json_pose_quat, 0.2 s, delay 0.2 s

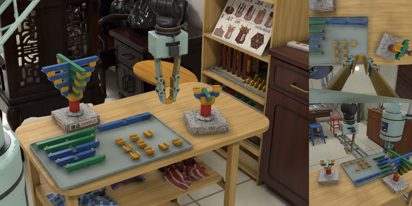R 777 346 191, 0 0 -100, 99 -14 0, 27. Base. Camera -79 -1015 923, 46 78 -43, 86 -51 -1
{"arm": {"position": [0.777, 0.346, 0.191], "rotation": [0.001, 0.755, 0.656, 0.002], "gripper": 0.027}, "base": [0.000, 0.000, 0.000]}

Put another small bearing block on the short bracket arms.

{"arm": {"position": [0.852, 0.343, 0.258], "rotation": [0.000, 0.792, 0.610, -0.002], "gripper": 0.000}}
